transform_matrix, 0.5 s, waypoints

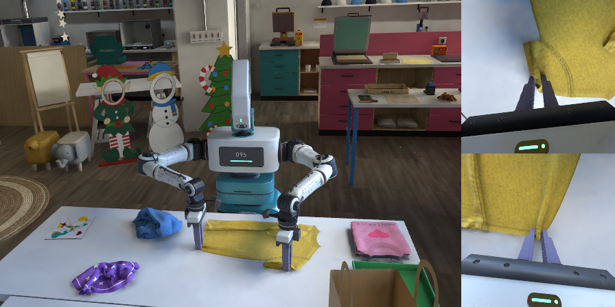R 496 -129 775, 0 0 -100, 100 0 0, 17. L 599 226 775, 0 -1 -100, -97 23 0, 17. Base. Camera 1930 280 1725, -92 -17 -35, -17 99 -4
right matrix: -0.002 1.000 -0.003 0.496 1.000 0.002 0.002 -0.129 0.002 -0.003 -1.000 0.775; gripper: 0.017
left matrix: -0.226 -0.974 0.000 0.599 -0.974 0.226 -0.006 0.226 0.006 -0.001 -1.000 0.775; gripper: 0.017
base: 0.000 0.000 0.000

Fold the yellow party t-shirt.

right matrix: -0.002 1.000 -0.005 0.489 1.000 0.002 -0.005 -0.129 -0.005 -0.005 -1.000 0.772; gripper: 0.003
left matrix: -0.226 -0.974 -0.012 0.592 -0.974 0.226 0.000 0.229 0.003 0.012 -1.000 0.771; gripper: 0.003
